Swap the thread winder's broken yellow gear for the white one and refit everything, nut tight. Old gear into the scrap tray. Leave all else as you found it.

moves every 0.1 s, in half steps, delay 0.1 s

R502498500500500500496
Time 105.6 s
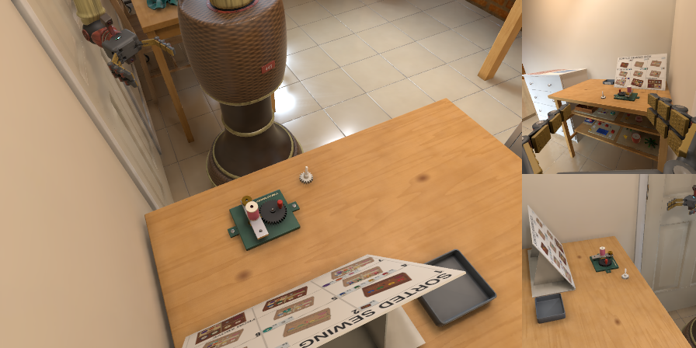C551 R412628449577506436436505423132e381521503

R511498489502500502500
R524498471505500507488
R543500445511502511500
R558502420514502516480
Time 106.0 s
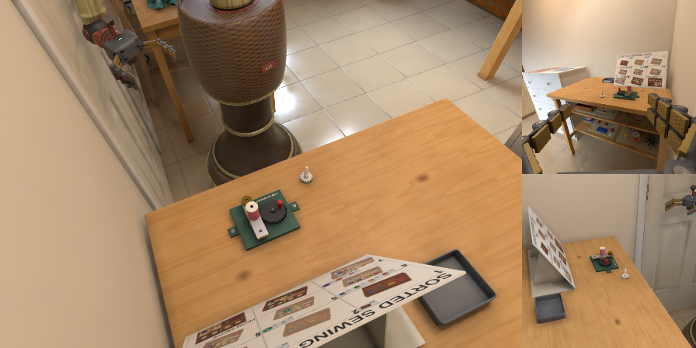C551 R416628443576512436436505424131e386518499

R570502406516502518500
R572502400518504520477
R574502400518506520500
R574502402517506522485
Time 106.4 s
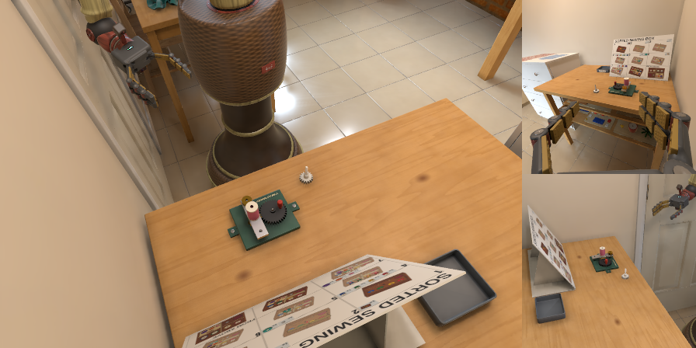C551 R430629422572530438434506425103e404508486

R572502402517504522500
R572502402518504520486
R570502400518506520500
R572504402516506522486
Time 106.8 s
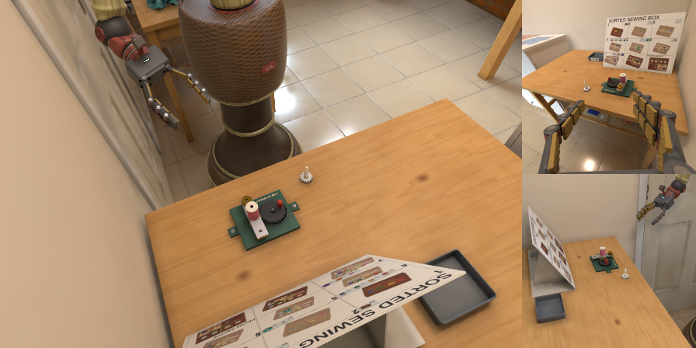C551 R446631401565549442431506428086e423502478

R572504402516506522500
R572504402517506522487
R570506402517506522500
R570508402516506522489
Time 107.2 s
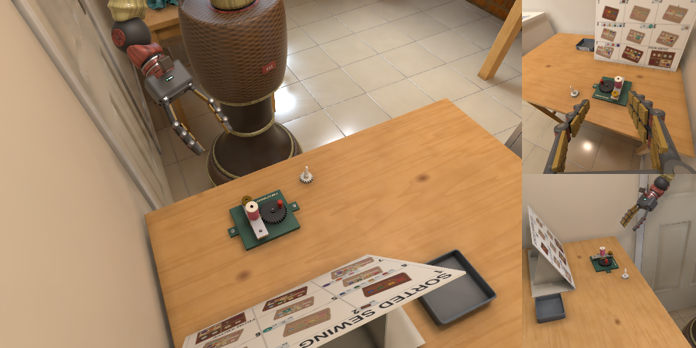C551 R460634379554566448428504431069e440500470

R565510409514508520500
R560510419514506520494
R548512435510506515500
R536512450509504513500
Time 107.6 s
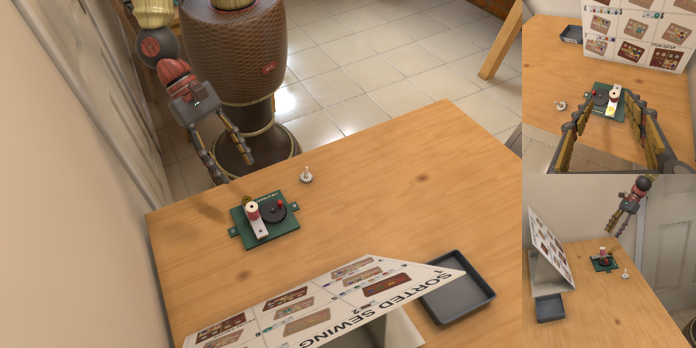C551 R473637361543577454425502434060e451503462

R522514468505504509500
R512514481503502506500
R507510495502502504500
R504502500
